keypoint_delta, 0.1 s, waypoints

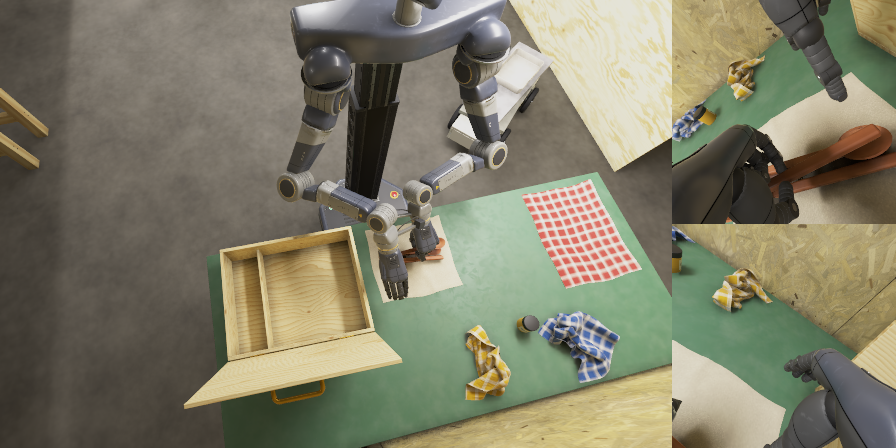R 190 1108 285, 12 99 -4, 23 -7 -97, 96, tips 15 -12 123, 21 106 124, 4 106 125, -12 107 122, -28 104 102. L 270 1173 396, 0 100 0, -37 0 93, 2, tips 18 -34 106, 19 -58 108, 6 -45 64, -10 -41 58, -22 -41 52. Base. Camera 2060, 0 92 39, 100 0 0

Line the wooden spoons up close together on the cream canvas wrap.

R500500500t500500501i500500500m499500500r500500500l500500500 L501509496501501496498501504t500498498i500504498m500500500r500500500l501501501 B500500500
